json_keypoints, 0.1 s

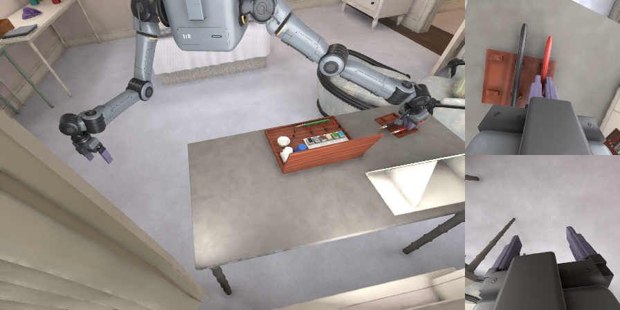R 519 -439 67, 0 0 -100, 0 -100 0, 94. L 65 940 35, -23 34 -91, 83 56 0, 10. Base. Camera 992 375 789, -62 -22 -75, -23 97 -9
{"right": {"points": [519.2, -438.6, 187.0, 519.2, -381.6, 67.1, 519.2, -495.6, 67.0]}, "left": {"points": [92.1, 899.2, 144.5, 77.2, 947.8, 34.8, 52.8, 931.3, 34.8]}, "base": [0.0, 0.0, 0.000]}

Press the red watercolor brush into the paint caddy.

{"right": {"points": [519.4, -438.8, 187.3, 519.4, -381.8, 67.3, 519.4, -495.8, 67.3]}, "left": {"points": [93.2, 886.4, 159.5, 76.3, 933.7, 49.7, 54.9, 919.5, 49.9]}, "base": [0.1, 0.1, 0.000]}
